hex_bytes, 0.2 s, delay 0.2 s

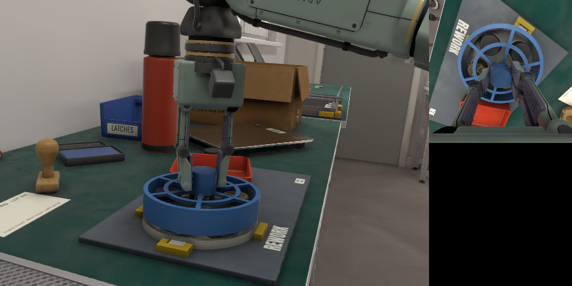R -5 166 535, 0 100 0, -98 0 -22, 36. Camera 247, 1 23 97, 100 -6 0

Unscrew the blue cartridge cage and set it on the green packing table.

8008027EA802802617FFF
